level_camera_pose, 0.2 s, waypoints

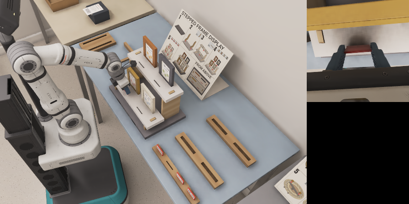R -147 1150 957, 17 97 15, 53 4 -84, 49. Base. Camera 1252, 0 80 60, 100 0 0
R463787489517597515553504416049 B500500500

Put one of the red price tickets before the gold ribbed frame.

R463789490517598512553501415035
